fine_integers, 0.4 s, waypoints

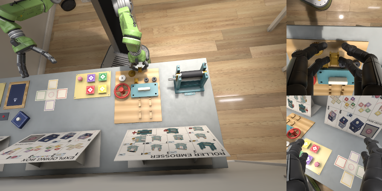R 567 -45 266, 55 56 -62, 74 -67 5, 126, tips 18 -74 147, 18 74 147, -18 74 147, -18 -74 147. L 336 366 67, 0 0 -100, -35 94 0, 29, tips 19 23 146, 18 -23 147, -18 -16 146, -18 17 146. Base. Camera 762 632 918, -29 -21 -94, -31 94 -12
56658,-4500,26568,-23450,-10652,-11669,12610,1842,-7386,14667,1842,7366,14673,-1842,7366,14673,-1842,-7367,14672,33585,36641,6673,-5608,30864,11,2948,1862,2275,14632,1842,-2273,14655,-1842,-1624,14555,-1842,1679,14579,0,0,0

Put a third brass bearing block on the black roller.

56628,-4459,26580,-23446,-10642,-11679,12610,1842,-7381,14669,1842,7362,14675,-1842,7362,14675,-1842,-7362,14674,36845,41899,14460,-5428,30077,867,2898,1861,2289,14636,1842,-2270,14677,-1842,75,13860,-1842,-57,13849,-16,14,6
